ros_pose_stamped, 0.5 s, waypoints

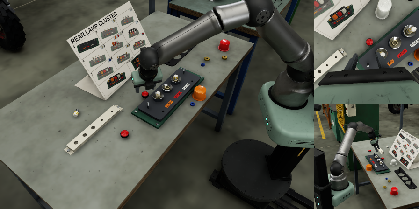R 667 76 104, 14 -35 -93, -92 -38 0, 54. Base. Camera 566 834 810, 5 -69 -73, -100 -7 1
pose: {position: {x: 0.6673, y: 0.0763, z: 0.1042}, orientation: {x: 0.816, y: -0.546, z: 0.159, w: 0.105}}
gripper: {position: 0.0545}
base: {forward: 0.0000, left: 0.0000, turn_left: 0.000}

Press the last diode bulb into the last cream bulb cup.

pose: {position: {x: 0.7357, y: 0.0921, z: 0.0956}, orientation: {x: 0.659, y: -0.751, z: -0.016, w: -0.021}}
base: {forward: -0.0002, left: 0.0001, turn_left: 0.000}
